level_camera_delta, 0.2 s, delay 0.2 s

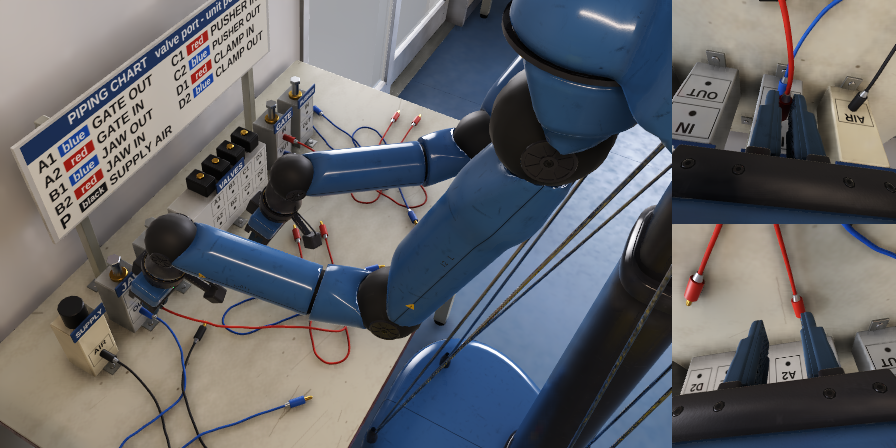R -104 965 792, -29 94 18, -50 1 -87, 34. L -266 931 625, -29 94 17, -49 0 -87, 12. Base. Camera 1030, 3 76 65, 100 -4 0

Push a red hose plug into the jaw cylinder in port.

R500503499499500500500 L501502501500500500495 B500500500
